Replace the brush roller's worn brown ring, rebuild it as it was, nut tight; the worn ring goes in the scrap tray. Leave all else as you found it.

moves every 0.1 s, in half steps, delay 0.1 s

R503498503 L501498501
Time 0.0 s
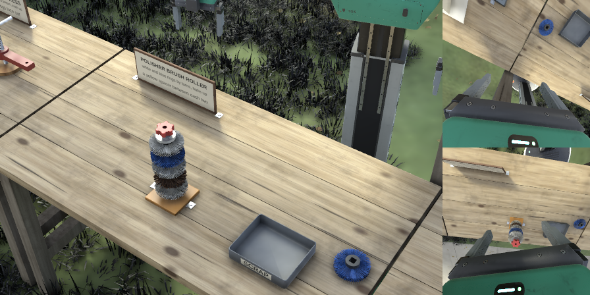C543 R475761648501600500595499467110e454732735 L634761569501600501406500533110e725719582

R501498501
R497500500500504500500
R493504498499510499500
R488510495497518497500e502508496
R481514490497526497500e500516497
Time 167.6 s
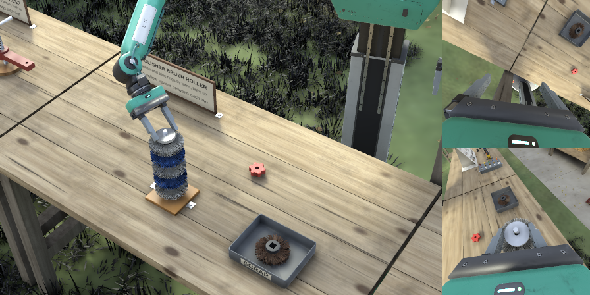C543 R450817604548562438421500439053e452748720 L634761569501600501406500533110e725719582

R501498501500500500525
hold
hold
hold
R498494510
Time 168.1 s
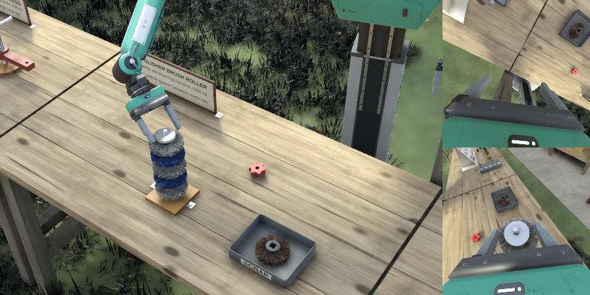C543 R450817604548561438421500439078e452748720 L634761569501600501406500533110e725719582

R486488523
R476482546501498501500
R472476568504496504500
R495472578505494509500
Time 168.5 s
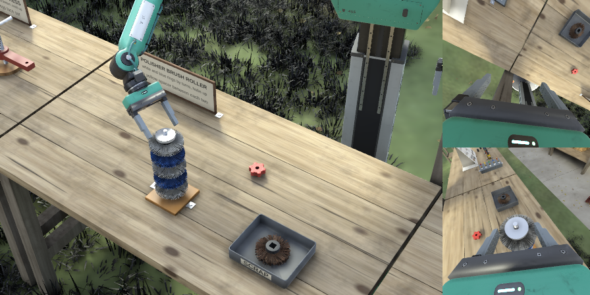C543 R447816608548562438421500438078e452745723 L634761569501600501406500533110e725719582

R531472577509490516500
R566482570515484519490
R583492560517482522500
R590516543517482525500
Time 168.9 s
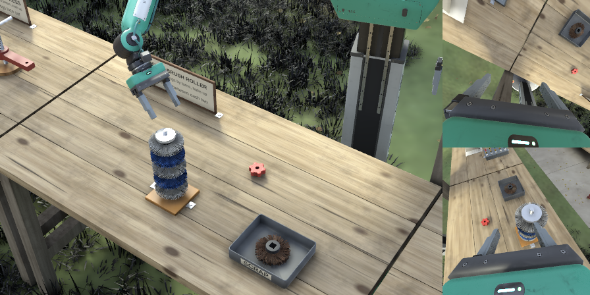C543 R449811622546569444425497434076e453730733 L633761569501600501406501533110e725719582

R587546522517482525500
R583568506517482525500
R582578499517482525500
R582580499517482525500
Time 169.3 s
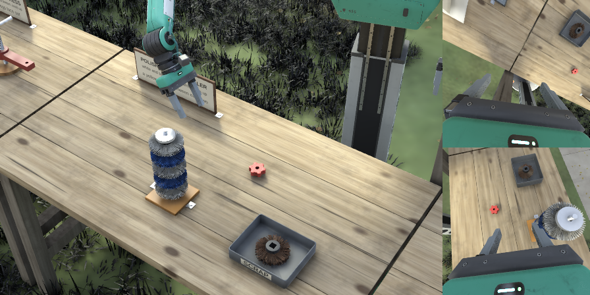C543 R470819629538584461437493423068e453730733 L634761569501600501406500533110e725719582

R581578497517482525500
R581576497517482525500
R581576497517482525500
R579578498516482526500e515588433
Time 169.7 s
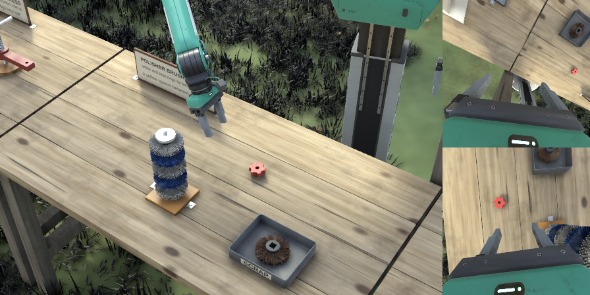C543 R487836628527593477449494414068e453747724 L634761569501600501406500533110e725719582

R578578497516482526500
R580576496516482526500
R580574496517482525500
R570564497514486522500
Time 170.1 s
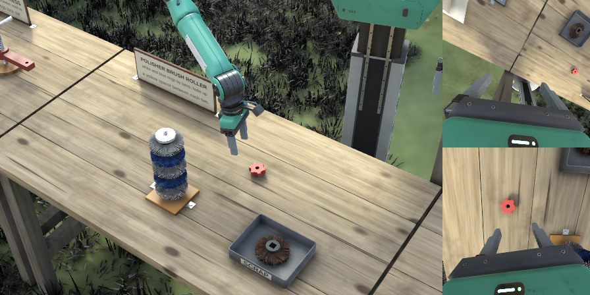C543 R502851627514598489460496408068e457766710 L634761569501600501406500533110e725719582

R552548498509490516500
R531528502507492510500
hold
hold
